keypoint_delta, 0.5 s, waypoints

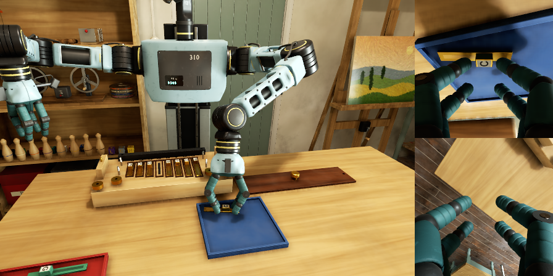R -451 250 606, 0 100 0, 80 0 -60, 27, tips 19 -22 131, 19 22 131, -19 22 131, -19 -22 131. L 50 407 507, -2 93 -37, 100 0 -5, 28, tips 19 22 131, 19 -22 131, -19 -22 131, -19 22 131. Base. Camera 442, 0 40 92, 100 -1 0

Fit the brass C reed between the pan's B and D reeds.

R500500500496500503504500498t500500500i500500500m500500500r500500500 L500504500495501500505501500t500496501i500504501m500505500r500495500 B500500500
